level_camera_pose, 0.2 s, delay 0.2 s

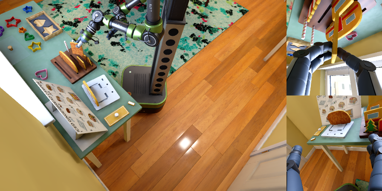R -117 1001 1002, -28 22 -93, -88 32 34, 126, tips 0 -75 146, 12 74 147, -12 74 147. L -357 947 869, -64 77 2, -17 -11 -98, 3, tips 0 10 145, 12 -10 147, -12 -10 147. Base. Camera 1927, 6 88 47, 100 -7 0
R471750500472522407412532534126t500500500i500500500m500500500 L411737467436577502483489402003t500500500i500500500m500500500 B500500500

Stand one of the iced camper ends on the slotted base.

L426744444441578478525492404000t500490495i500508497m500510496
